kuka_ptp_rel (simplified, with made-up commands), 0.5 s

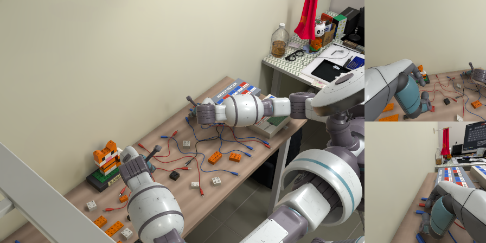R joints 82 26 -66 89 5 -104 150, 881 -162 12, 65 0 -76, -1 -100 0, 7, tips 24 38 133, 27 78 135, 8 54 93. L joints 60 92 -27 115 107 -46 30, 637 398 278, 0 -58 -82, -100 0 0, 8, tips 25 -38 133, 26 -78 135, 9 -54 93. Torso joints 422. Camera -244 1157 1560, 50 -54 -68, -74 -67 -1

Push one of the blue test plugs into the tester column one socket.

R: PTP_REL {A1 0.25, A2 -0.92, A3 -0.13, A4 -2.91, A5 -0.19, A6 1.98, A7 -0.14}
L: PTP_REL {A1 0.03, A2 -0.04, A3 0.05, A4 0.03, A5 -0.09, A6 -0.07, A7 0.10}
L: GRIP(8.4)
